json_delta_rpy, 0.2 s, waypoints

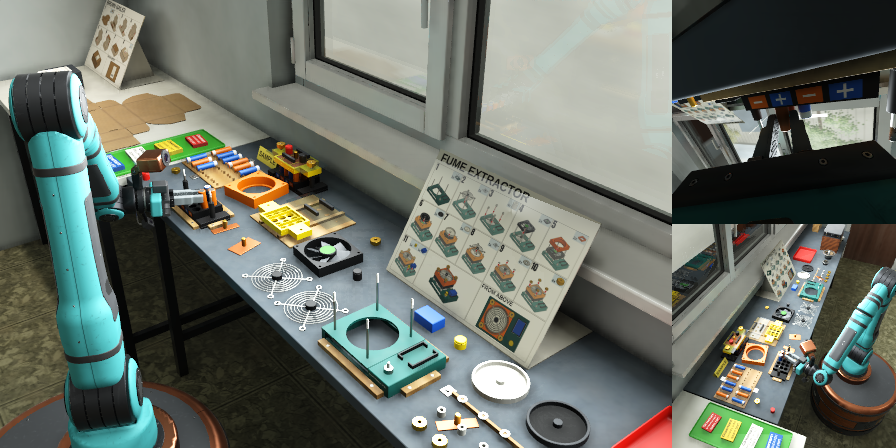R 350 459 60, 99 -8 -7, 8 100 1, 17. Base. Camera 180 -1197 894, 27 83 -49, 95 -32 -2

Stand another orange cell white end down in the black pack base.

{"arm": {"position": {"x": -0.1, "y": 0.2, "z": -2.2}, "rotation": {"roll": 0.4, "pitch": 0.3, "yaw": 0.5}, "grip": 0.00}, "base": {"forward": -0.1, "left": 0.1, "turn_left": 0.0}}
